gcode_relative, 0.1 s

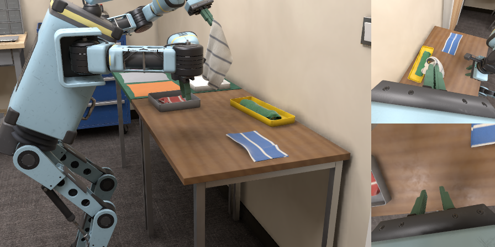R 453 -97 907, 13 1 -99, 9 -100 1, 32. L 609 36 1176, 36 -61 -70, -93 -27 -25, 2. Base. Camera -36 -1673 1381, 28 90 -34, 95 -30 -1

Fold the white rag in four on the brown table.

T2 G91 G1 X0.0 Y0.0 Z0.0 A0.0 B0.0 C0.0 S0.0
M100 (base) -1.3 -14.2 0.1
